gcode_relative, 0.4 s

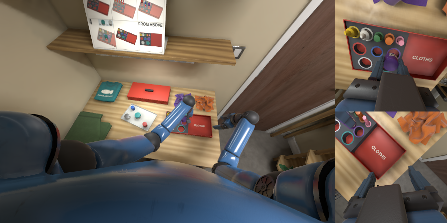R 479 -309 128, 25 35 -91, 82 -57 0, 94. L 499 -63 87, 0 0 -100, 0 -100 0, 39. Base. Camera 97 9 856, 50 7 -86, 14 -99 0

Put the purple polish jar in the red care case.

T2 G91 G1 X-0.9 Y-8.9 Z-21.6 A0.0 B0.0 C0.0 S35.0
